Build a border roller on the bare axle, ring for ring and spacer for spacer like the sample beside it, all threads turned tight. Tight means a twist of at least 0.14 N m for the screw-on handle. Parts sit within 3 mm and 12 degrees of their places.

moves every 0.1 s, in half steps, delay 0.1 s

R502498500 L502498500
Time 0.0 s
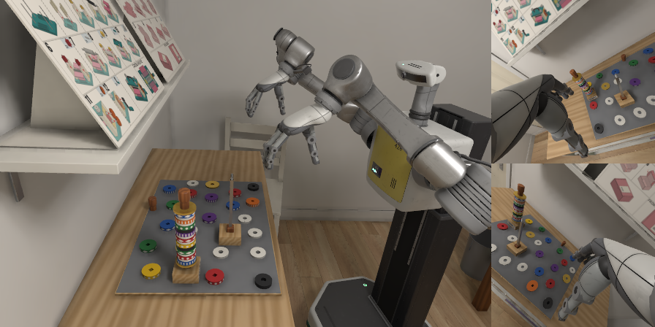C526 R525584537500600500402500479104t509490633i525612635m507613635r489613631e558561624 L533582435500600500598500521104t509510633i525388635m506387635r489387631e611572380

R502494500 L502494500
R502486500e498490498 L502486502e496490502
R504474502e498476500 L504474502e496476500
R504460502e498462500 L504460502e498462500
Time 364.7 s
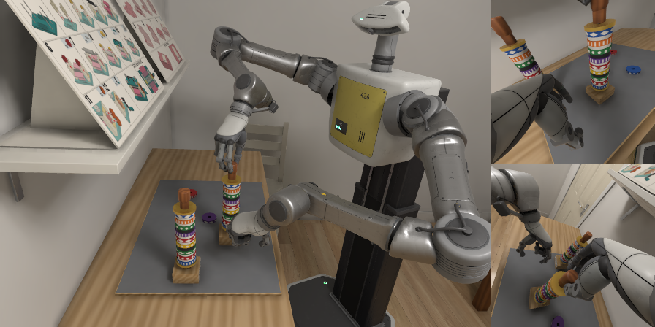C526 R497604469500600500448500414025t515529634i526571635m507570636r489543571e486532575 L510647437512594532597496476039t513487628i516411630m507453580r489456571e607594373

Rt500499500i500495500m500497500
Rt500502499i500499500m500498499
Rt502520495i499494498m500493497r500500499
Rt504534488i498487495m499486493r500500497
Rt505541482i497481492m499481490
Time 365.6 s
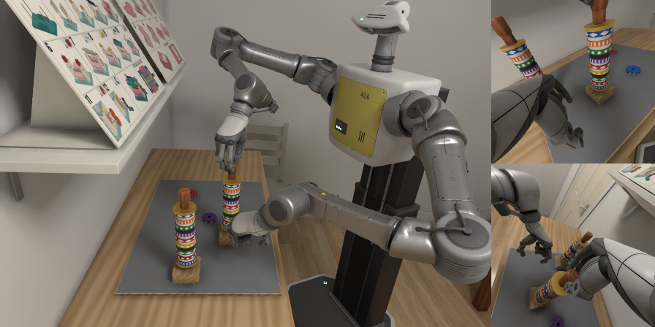C526 R497604469500600500448500414020t516532634i526568635m506568635r489544566e486532575 L510647437512594532597496476039t513487628i516411630m507453580r489456571e607594373

Rt504535485i496482493m500482492r500501497
Rt503528490i497486495m500486494r500501497
Rt502528490r500501497
Rt502528490
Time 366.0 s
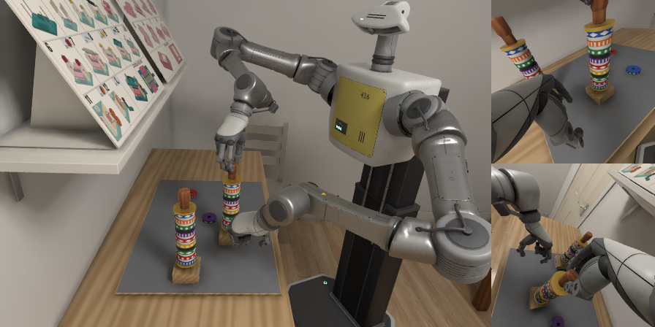C526 R497604469500600500448500414020t515532634i526568635m507568635r489545562e486532575 L510647437512594532597496476039t513487628i516411630m507453580r489456571e607594373

Rt502528490r500501498
Rt502528490
Rt502528490r499502499
Rt502528490
R501498503500502500500t502528490
R501498503500516500500t502528490
R502498501500530500500t502528490
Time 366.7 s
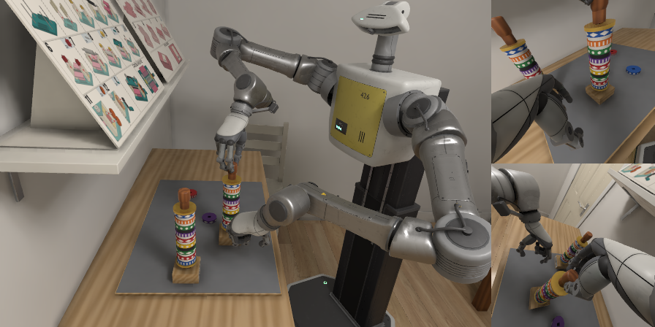C526 R497604469500600500447500415020t515531634i526568635m507568635r488547560e486532574 L510647437512594532597496476039t513487628i516411630m507453580r489456571e607594373

R502498501499538502500t503530489i497485495m499485494
R502498501499536502500t503534486i497483494m499483492
R504498502500524500500t504538484i497481493m499481491
Rt504539482i496480492
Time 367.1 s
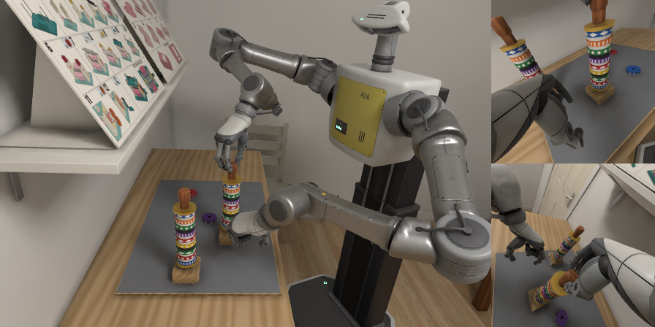C526 R497604469500600500428500430020t515532634i527568635m506567635r488547560e486532569 L511647437512594532597496476039t513487628i516411630m507453580r489456571e607594373

R501498503t504539482m500481491
Rt504539482
R501498503500504500500t504538483e502494494
R502498501500518500500t504538483
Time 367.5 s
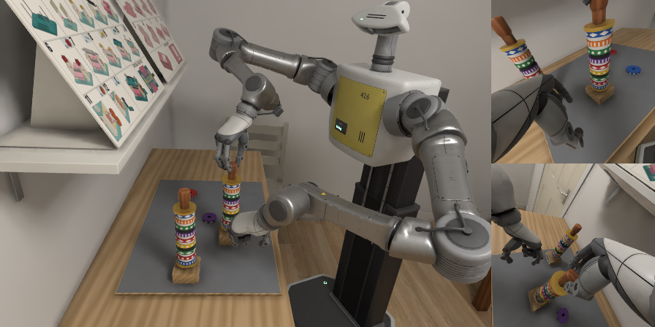C526 R497604469500600500427500432019t516532634i526568635m506567635r488547560e486532569 L510647437512594532597496476039t513487628i516411630m507453580r489456571e607594373

R502498501500528500500t504538483
R502498501500522500500t504539483
Rt504539483
Rt504539483
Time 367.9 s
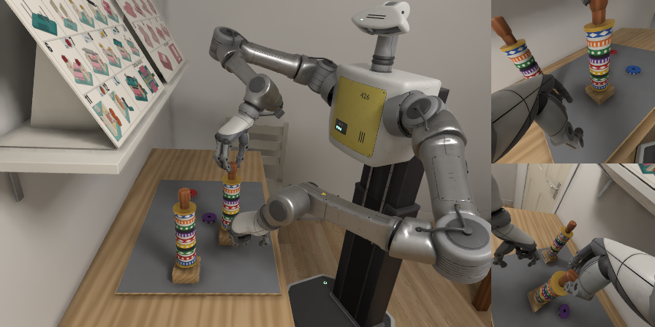C526 R497604469500600500419500442020t516532634i526568635m506567635r488547560e486531565 L510647437512594533597496476039t513487628i516411630m507453580r489456571e607594373

Rt504539483
R501498503500506500500t504539483
R502498501500518500500t504539483
R502498501500528500500t504539483
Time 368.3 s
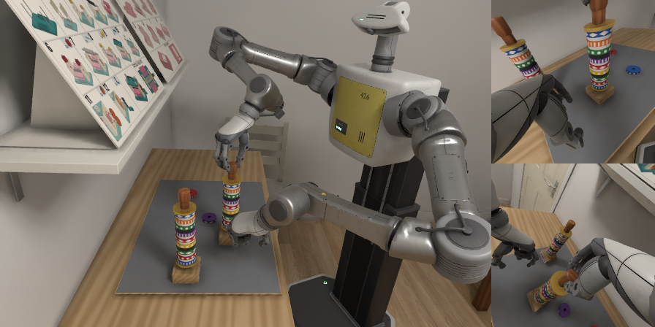C526 R497604469500600500416500446020t516532634i526568635m506567635r488547560e486531564 L510647437512594532597496476039t513487628i516411630m507453580r489456571e607594373

R502498501500522500500t504539483
Rt504539483
Rt504539483
Rt504539483
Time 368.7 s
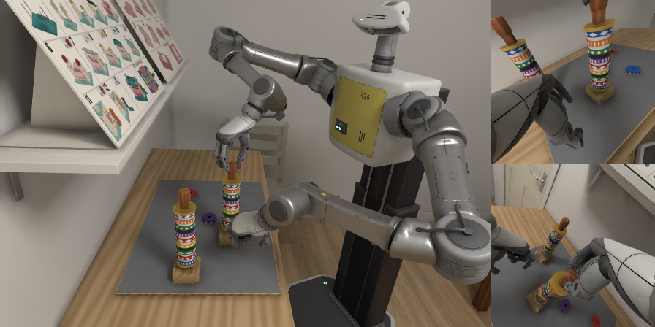C526 R497604468500600500411500454020t515532634i526568635m506567635r488547560e486531561 L511647437512594532597496476039t513487628i516411630m507453580r489456571e607594373

Rt502528490i497486495m500486494
R501498503t500509498i499496499m500496499
Rt500499500i500501500m500501500
hold
Ri500501500m500501500
Rt500500499i500501500m500501500
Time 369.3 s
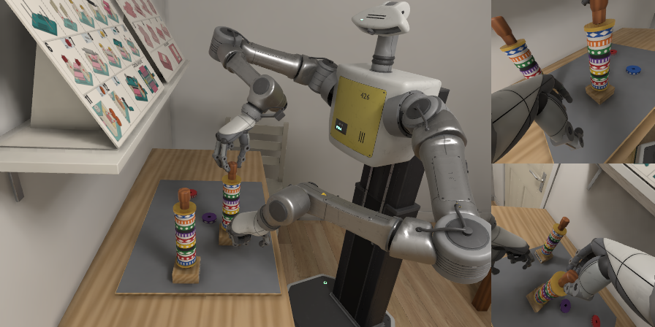C526 R497604469500600500411500454025t515529634i527570635m506569636r488547560e486531561 L510647437512594533597496476039t513487628i516411630m507453580r489456571e607594373

Rt500498500i500503500m500503500
Rt499495500i499507500m500508500r500498504
Rt499492500i499510500m500510499r500499505
Rt499491500i499511500m500511500r500499506
Rr501499506
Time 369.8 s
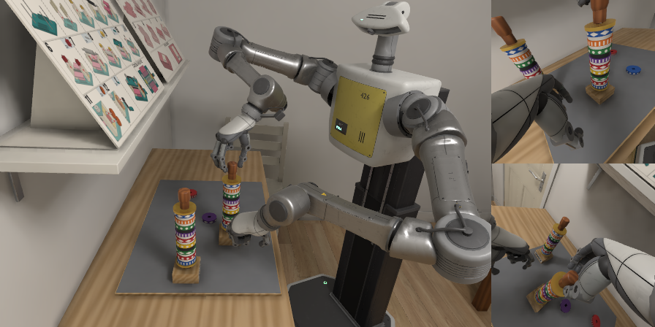C526 R497604468500600500411500454042t514521634i526580635m506580635r488546565e486531561 L511647437512594533597496476039t513487628i516411630m507453580r489456571e607594373

Rr501499505
Rr501498504
hold
hold
Rr500500501e490540503
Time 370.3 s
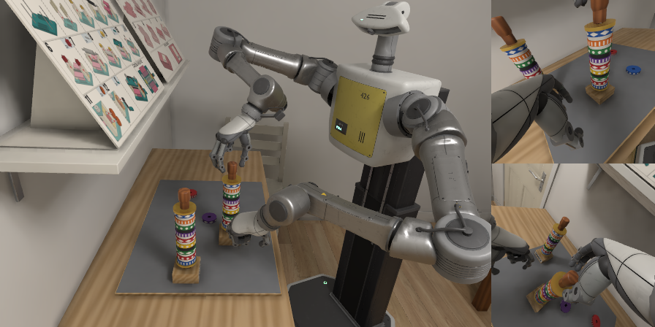C526 R497604468500600500411500454049t513518634i526584635m506583636r490543571e486531561 L511647437512594533597496476039t513487628i516411630m507453580r489456571e607594373

Re483578506
Rm501500500e483596506
R501500503e485600505
Re493604497
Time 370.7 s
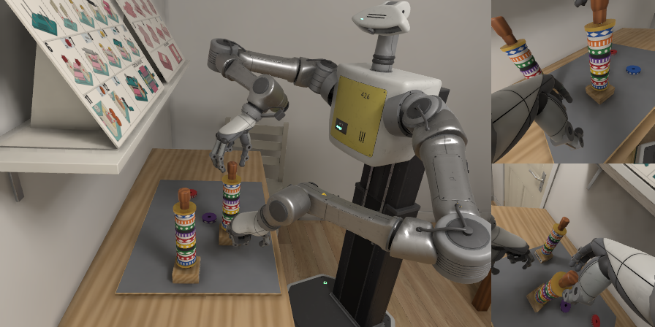C526 R496603468500600500411500454049t513518634i525584635m507583636r490543571e483548563 L510647437512594532597496476039t513487628i516411630m507453580r489456571e607594373

Re498602495
R503500503e501580492
R501494503e501530498
R501490503e500496496
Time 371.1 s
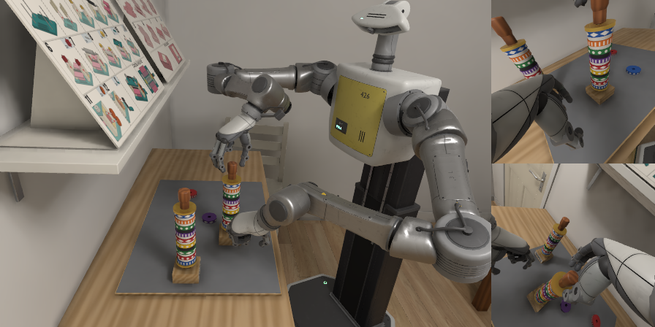C526 R497604469500600500411500454049t513518634i525584635m507583636r490543571e483563562 L511647437512594533597496476039t513487628i516411630m507453580r489456571e607594373

R501476503
R500470506
R492462514
R481458525
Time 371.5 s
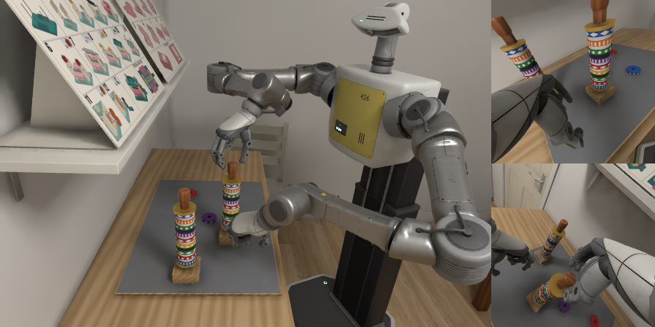C526 R496599469500600500411500454049t513518634i526584635m507583636r490543571e483558563 L510647437512594533597496476039t513487628i516411630m507453580r489456571e607594373

R464454535
R455456546500498500500
R457464562500492500500
R468474578500486500500e510484597
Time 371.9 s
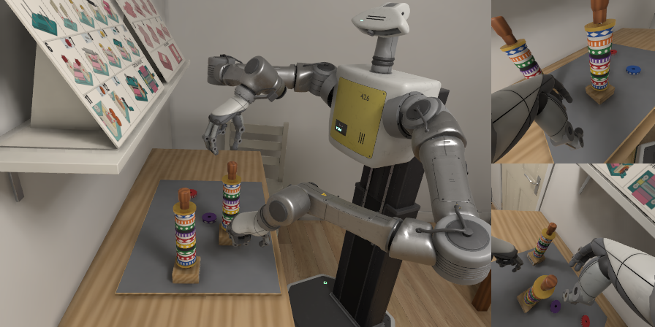C526 R489590476500600500412500453049t513518634i526584635m507583636r490543571e483553575 L510647437512594533597496476039t513487628i516411630m507453580r489456571e607595373

R484484593500486500500e515496612
R494490599500490500500e522506610
R504496597e526510601
R508498587e529498592
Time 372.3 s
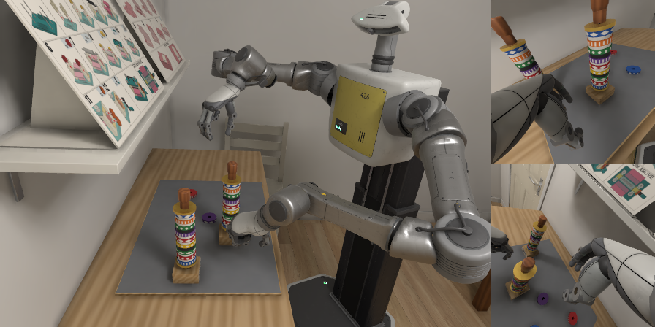C526 R485587495500600500416500446049t513518634i526584635m507583636r490543571e487553598 L511647437512594532597496476039t513487628i516411630m507453580r489456571e607595373

R511500569e522522567
R512500546502498501500e505608513
R509498525501496503500e496692446
R502504522501500498500e505706420
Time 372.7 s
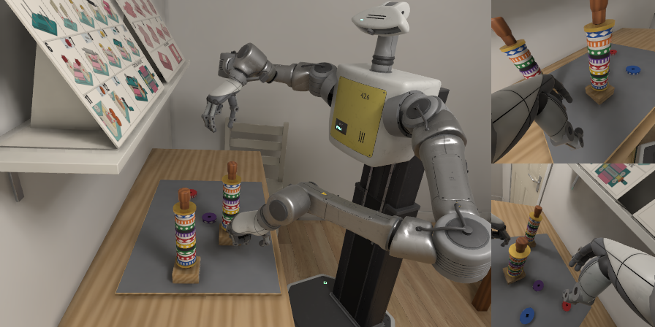C526 R487587508499600500417499445049t513518634i525584635m507583636r490543571e490572602 L511647437512594532597496476039t513487628i516411630m507453580r489456571e607594373

R500508517502504496500e509626441
Re504544474
hold
hold
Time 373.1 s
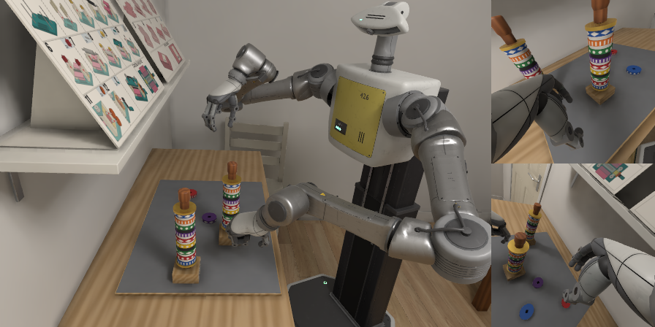C526 R487588510500600500416500445049t513518634i525584635m507583636r490543571e491588596 L510647437512594532597496475039t513487628i516411630m507453580r489456571e607594373

hold
hold
hold
R503498499
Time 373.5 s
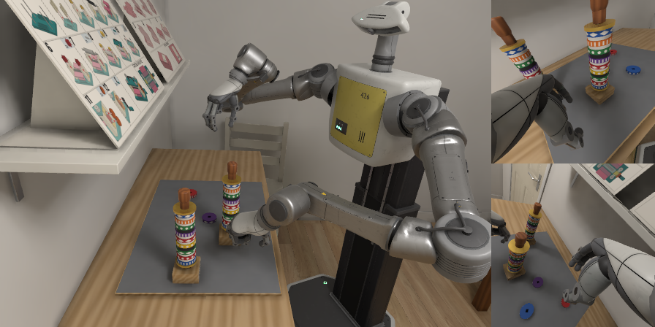C526 R487588510500600500416500445049t513518634i525584635m507583636r490543571e491588595 L510647437512594532597496476039t513487628i516411630m507453580r489456571e607594373

hold
hold
hold
hold
